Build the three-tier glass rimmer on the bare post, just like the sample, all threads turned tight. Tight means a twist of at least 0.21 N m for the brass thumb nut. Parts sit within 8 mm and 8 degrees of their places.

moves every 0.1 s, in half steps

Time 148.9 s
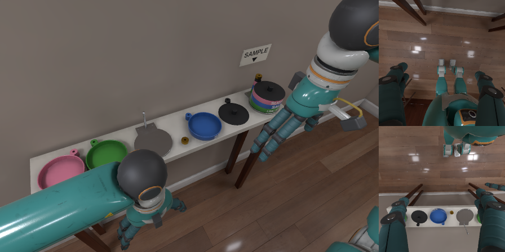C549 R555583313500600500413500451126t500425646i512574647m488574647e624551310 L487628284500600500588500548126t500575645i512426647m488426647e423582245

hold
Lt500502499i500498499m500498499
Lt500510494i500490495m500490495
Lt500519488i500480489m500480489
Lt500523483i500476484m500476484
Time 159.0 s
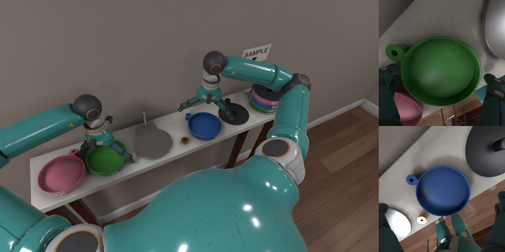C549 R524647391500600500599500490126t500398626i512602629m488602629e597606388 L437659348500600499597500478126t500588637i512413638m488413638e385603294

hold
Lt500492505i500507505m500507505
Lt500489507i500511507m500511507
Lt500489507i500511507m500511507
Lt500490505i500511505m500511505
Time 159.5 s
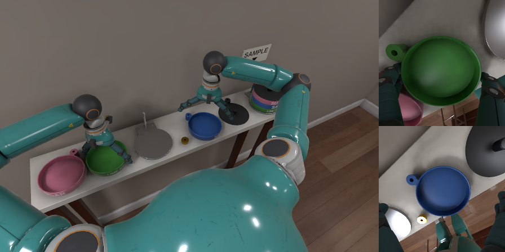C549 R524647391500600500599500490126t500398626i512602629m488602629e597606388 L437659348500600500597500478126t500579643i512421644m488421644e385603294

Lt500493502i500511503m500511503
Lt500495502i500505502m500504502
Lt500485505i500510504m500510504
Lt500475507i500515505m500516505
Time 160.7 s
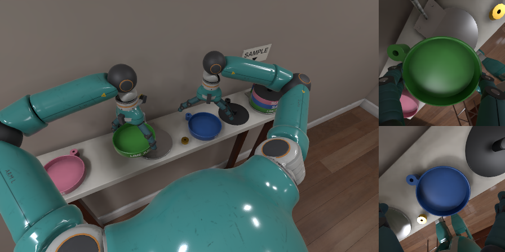C549 R524647391500600500599500490126t500398626i512602629m488602629e597606388 L463639355499600498588500453126t500576644i512426645m488426645e400594315

L587446524500518500500
L569460516
L543472512e537468518
L518488505
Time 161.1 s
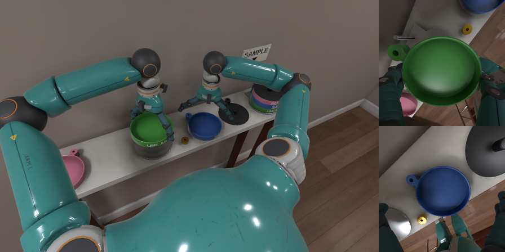C549 R524647391500600500599500490126t500398626i512602629m488602629e597606388 L478630359499600498584500446126t500576644i512426645m488426645e413587324

hold
hold
hold
hold
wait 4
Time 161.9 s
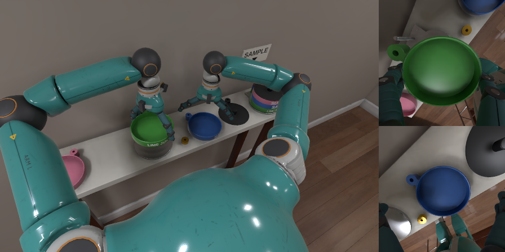C549 R524647391500600500599500490126t500398626i512602629m488602629e597606388 L478630359499600498584500446126t500576644i512426645m488426645e413586324

R502516494t500508508i500490506m500490506 L497500510502500500500
R503534488t500512510i500487508m500487508 L493502522
R503548488t500512510i500487508m500487508 L491506528502500498500
R504552492t500505503i500497501m500497501 L491506528502500498500i500523506m500523506
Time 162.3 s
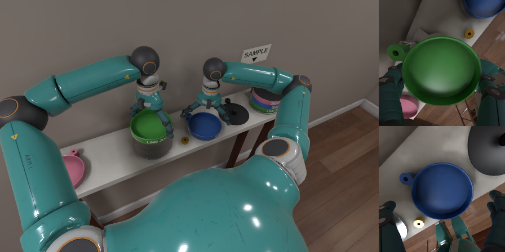C549 R525653389500600500599500490126t500408635i512590636m488590636e598608388 L477631363500600499584500446126t500576644i512426645m488426645e413587324

R502546494t500515508i500489505m500489505 L493508522
R500532498t500504503i500497502m500497502 L495508514502500500500
R500516500t500513506i500490505m500490505 L498510506
Rt500495498i500503500m500503500 L500510502
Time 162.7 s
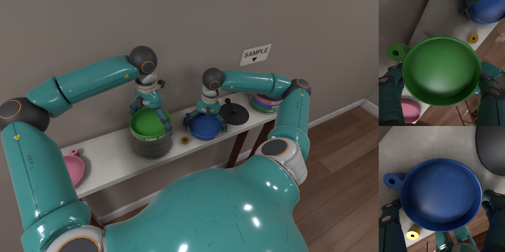C549 R525661388500600500599500490126t500418640i512583640m488583640e599611387 L476632366500600500584500446126t500576644i512426645m488426645e413589325

L500512500
Ri500505498m500505498 L500512498
L500512500
L500512500
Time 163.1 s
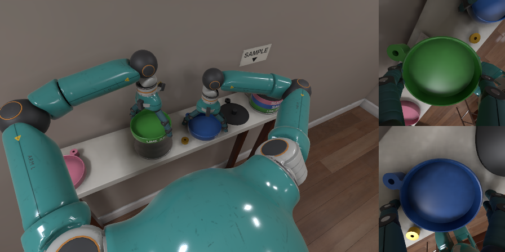C549 R525661388500600500599500490126t500412638i512587639m488587639e599611387 L476635366500600500584500446126t500576644i512426645m488426645e413590325

L498508502
hold
L498500500
L498500498
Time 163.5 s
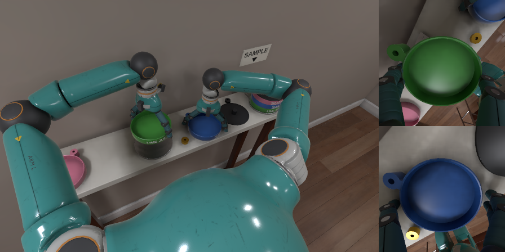C549 R525661388500600500599500490126t500412638i512587639m488587639e599611387 L476636366500600501584500446126t500576644i512426645m488426645e413591325

L500500496500500500500
L502500498
L504500502
L502500504
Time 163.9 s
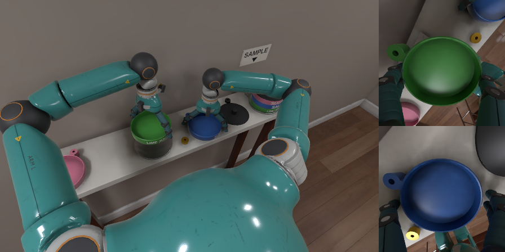C549 R525661388500600500599500490126t500412638i512587639m488587639e599611387 L476636366500600501584500446126t500576644i512426645m488426645e413591325

L498500504
L496500502
L498500500
L500502498
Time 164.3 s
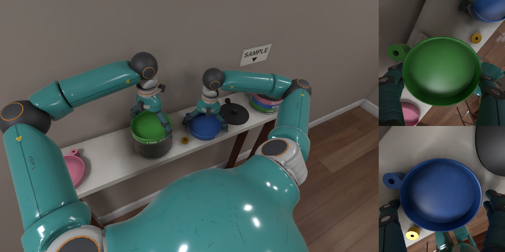C549 R525661388500600500599500490126t500412638i512587639m488587639e599611387 L476636366500600500584500446126t500576644i512426645m488426645e413591325

hold
L500502500
L500502500
hold
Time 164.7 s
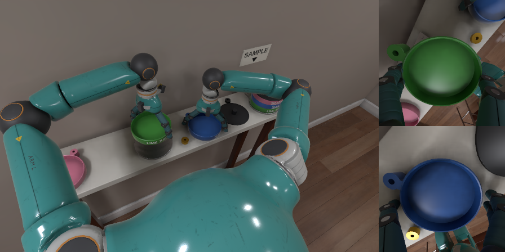C549 R525661388500600500599500490126t500412638i512587639m488587639e599611387 L476637366500600501584500446126t500576644i512426645m488426645e413591325

hold
hold
Rt500510507i500491506m500491506 L500522500
Rt500514508i500487508m500487508 L500544500
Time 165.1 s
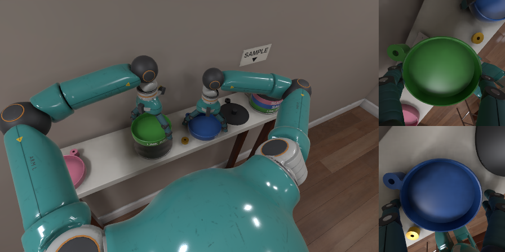C549 R525661388500600500599500490126t500416641i512583641m488583641e599611387 L476640366500600501584500446126t500576644i512426645m488426645e413592325

Rt500515506i500487507m500487507 L500556500
Rt500506502i500487504m500487504 L500554500
Rt500502501i500496502m500496502 L500556500
Rt500512505i500491504m500491504 L500552500
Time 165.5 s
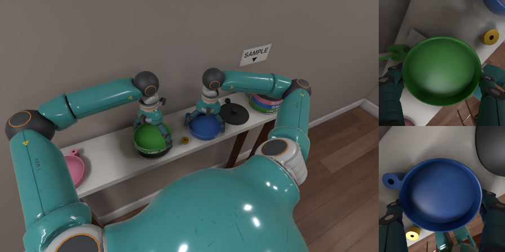C549 R525661388500600500599500490126t500421643i512576645m488576645e599611387 L476652366500600500584500446126t500576644i512426645m488426645e412599326

Rt500525508i500485505m500486505 L498540500
Rt500527507i500481505m500481505 L500524500t500468508i500522506
Rt500528507i500478506m500478506 L500512500
hold
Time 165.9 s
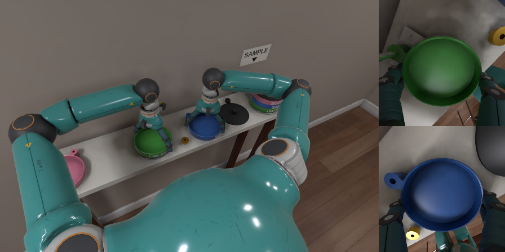C549 R525660388500600500599500490126t500424644i512575645m488575645e599611387 L476657366501600501584500446126t500577644i512426645m488426645e411602326

hold
Lt500484505i500511504m500511504
Lt500500499i500500501m500500501
L500500500t500501500i500499500m500499500
R498498498 L500498500t500503499i500498500m500498500
R488476493500502500500 L500496500t500503499i500498499m500498499
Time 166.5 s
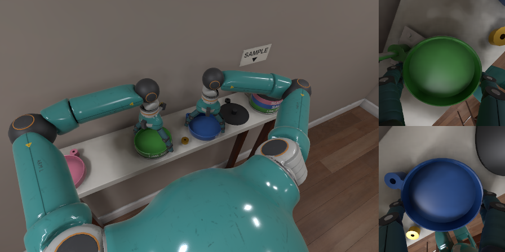C549 R525660388500600500599500489126t500424644i512575645m488575645e599611387 L476656366500600501584500446126t500580643i512422645m488422645e411602326

R473454483500506500500 L496490500500502500500t500506496i500494496m500494496
R446444467500512500500 L480476491500504500500t500510493i500490493m500490493
R421446450500520500500e410476535 L459464478500508498500t500507495m500492494
R407450441500526500500e395450531 L430464462500516498500i500495497m500495497e441476447
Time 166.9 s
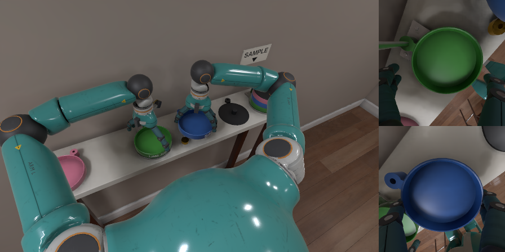C549 R514650381500600500598500481126t500424644i512575645m488575645e586608393 L472652364501600501582500443126t500588637i512414639m488415639e408600323

R405454439500528500500e389446522 L405474449500522500500
R405456439500530500500e389454514 L393482441500526500500
R405458439500530502500e388448502 L391490440498528500500t500499501
R405458439500528502500e385452492 L389494442498530502500
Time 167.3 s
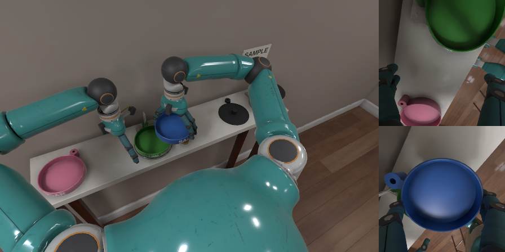C549 R494641368500600500592500460126t500424644i512575645m488575645e562597395 L450648353501600501571500429126t500589637i512413638m488413638e391597304

R409458443500524500500e391462486 L391494442498532502500
R425464452500518500500 L391496442498530500500
R446472465500512502500 L391496442500530500500
R471486479 L391496442500528500500
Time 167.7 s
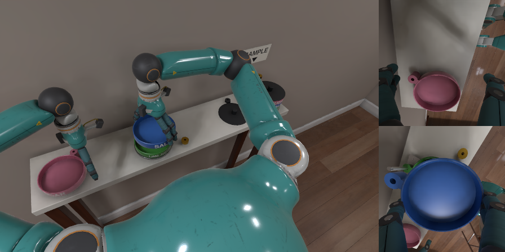C549 R478633357500600501585500448126t500424644i512575645m488575645e542590392 L426647340501600501553500415126t500588638i512413638m488413638e381596279

L397494443498524502500
L414492454498516502500
L436494467498510500500
L467496484500506500500
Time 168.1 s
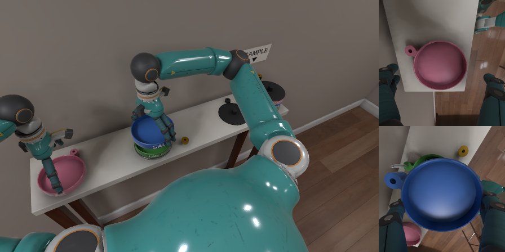C549 R476632357499600500585501447126t500424644i512575645m488575645e541590391 L406645330501600500541500409126t500588638i512413638m488413638e379594260

hold
L500500500
hold
hold
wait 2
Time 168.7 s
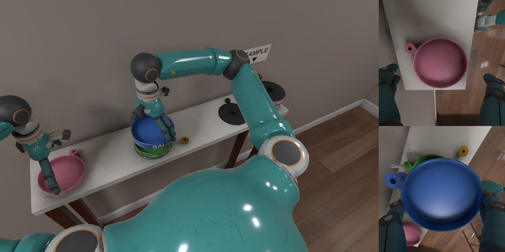C549 R476632357499600500585501447126t500424644i512575645m488575645e541590391 L406645330501600500540500409126t500588638i512413638m488413638e379593259

R497500514e504488498 L500518500
R491500526e510480497 L500536502
R488502535e506486498 L500548502
R490504535e504496500 L500552502
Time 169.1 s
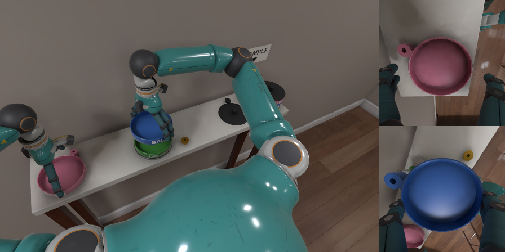C549 R475633362500600500585500447126t500424644i512575645m488575645e542587391 L406653330501600500541500409126t500588638i512413638m488413638e379595259

R491504526 L500544502
R495508514500502500500 L500532502
R498510506 L500518500
R500510502t500528507m500480506
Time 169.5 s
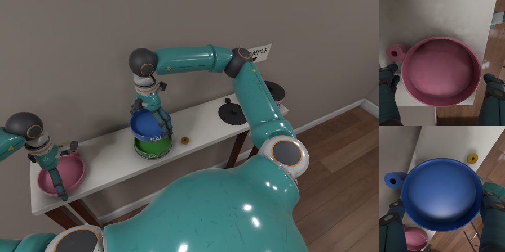C549 R474635365500600500585500447126t500424644i512575645m488575645e543588391 L406659330501600500541500409126t500588638i512413638m488413638e378598260

R500512500
R500512500
R500512500
R500510500
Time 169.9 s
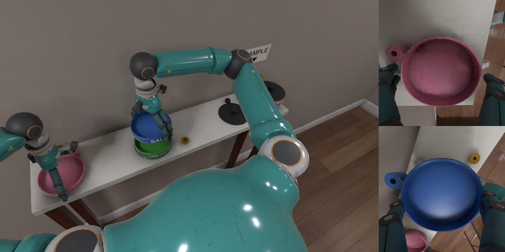C549 R474637365500600500585500447126t500424644i512575645m488575645e543589392 L406659330501600500541500409126t500588638i512413638m488413638e378597260

R498506500
R498502502
R498500500
R498500498
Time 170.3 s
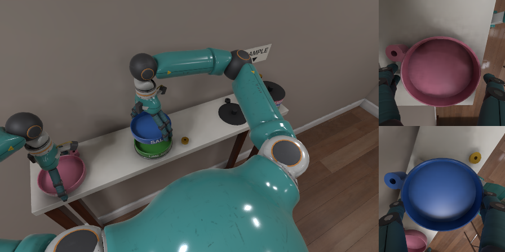C549 R473638365500600500584500446126t500424644i512576645m488575645e543590392 L406659330501600500541500409126t500588638i512413638m488413638e378597260

R500502496
R504500498
R504500502
R502500504500498498500
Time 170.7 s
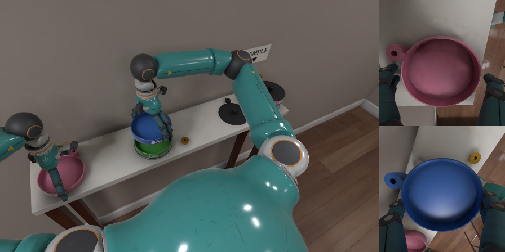C549 R474638365500600500585500447126t500424644i512575645m488575645e543590392 L406659330501600500541500409126t500588638i512413638m488413638e378597260

R500500504
R496500502
R498500500
R500500498
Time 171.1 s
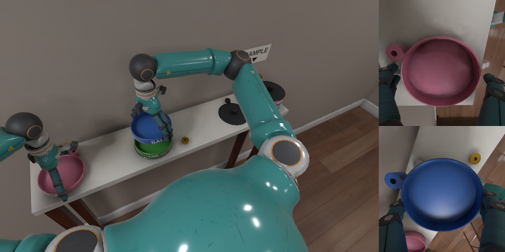C549 R474638365501600500585500447126t500424644i512576645m488575645e542590392 L406659330501600500541500409126t500588638i512413638m488413638e378597260

R500502498
R500504498
hold
hold
hold
